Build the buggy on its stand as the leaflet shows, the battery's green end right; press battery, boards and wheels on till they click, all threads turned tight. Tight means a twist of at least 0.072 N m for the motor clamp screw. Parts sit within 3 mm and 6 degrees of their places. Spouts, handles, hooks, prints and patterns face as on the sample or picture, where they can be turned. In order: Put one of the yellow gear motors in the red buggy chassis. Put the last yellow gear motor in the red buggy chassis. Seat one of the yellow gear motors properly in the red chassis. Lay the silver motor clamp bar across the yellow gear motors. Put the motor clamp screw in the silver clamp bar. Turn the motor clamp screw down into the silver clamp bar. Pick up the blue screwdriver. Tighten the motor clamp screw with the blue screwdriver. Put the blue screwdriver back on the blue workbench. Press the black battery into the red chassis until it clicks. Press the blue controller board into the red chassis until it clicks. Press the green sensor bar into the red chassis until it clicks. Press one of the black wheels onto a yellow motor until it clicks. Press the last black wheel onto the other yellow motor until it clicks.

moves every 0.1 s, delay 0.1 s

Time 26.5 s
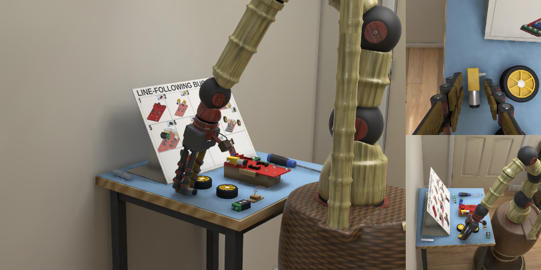C513 R489621622472594520559500581035e566470592

hold
hold
hold
hold
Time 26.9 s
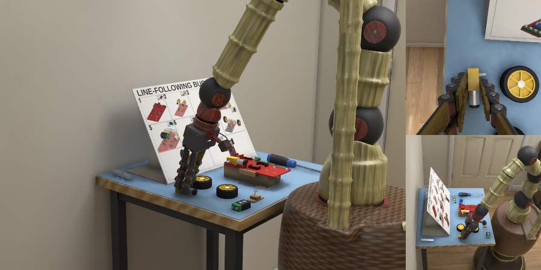C513 R489621622473594520559500581019e566470592

hold
hold
hold
R502495500
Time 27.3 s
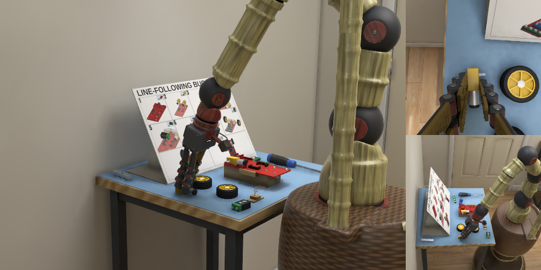C513 R489621622473594520559500581018e566470592

R503490502
R508481506499501501500
R514474512
R523467520498501500500
